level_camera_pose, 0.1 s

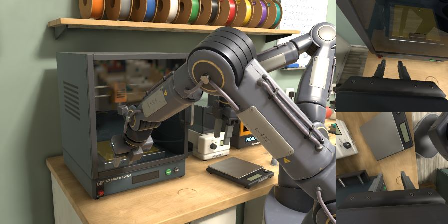R 190 308 1023, -11 99 11, 38 15 -91, 51. L -134 339 875, -34 76 56, 85 -1 53, 34. Camera 480, 0 21 98, 100 0 0
R547577506489599511538515409051 L466585469466576556585499553034

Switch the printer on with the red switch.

L459596466465575556585500553034
